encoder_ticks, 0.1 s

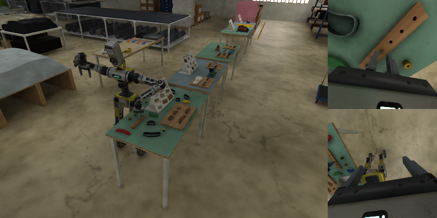R joints 129 47 -85 101 -55 115 -117, 348 -206 450, 0 0 -100, 0 -100 0, 110. L joints 60 93 -90 128 -108 65 69, 269 371 55, 1 0 -100, 50 -86 1, 24. Torso joints 485. Base. Camera 1741 1389 1313, -75 -37 -54, -45 89 1
3511,2585,1078,3200,1422,3359,721,110,2732,3108,1022,3506,814,2793,2835,24,485,0,0,2048

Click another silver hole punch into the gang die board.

3511,2584,1078,3200,1421,3359,721,110,2714,3097,1008,3492,793,2766,2840,24,485,0,0,2048
